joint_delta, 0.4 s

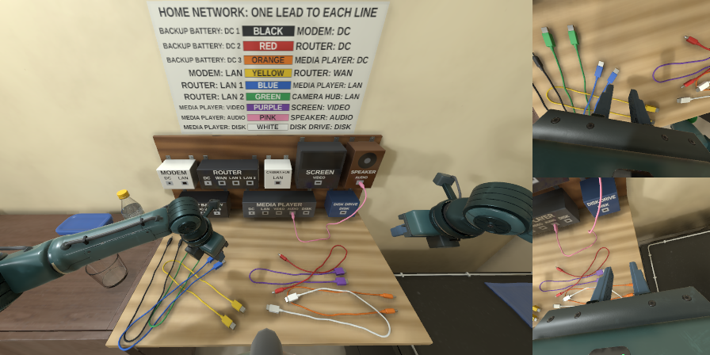R joints 40 84 -42 130 63 -70 47, 424 -342 217, 50 0 -87, 0 -100 0, 30. L joints 58 45 -73 114 59 -81 36, 437 147 102, 21 -12 -97, -49 -87 0, 28. Torso joints 493. Base. Head 0 34. Camera 118 0 589, 83 0 -56, 0 -100 0

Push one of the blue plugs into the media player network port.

R500500500500500499500500 L515577508503594512275500 B500500500
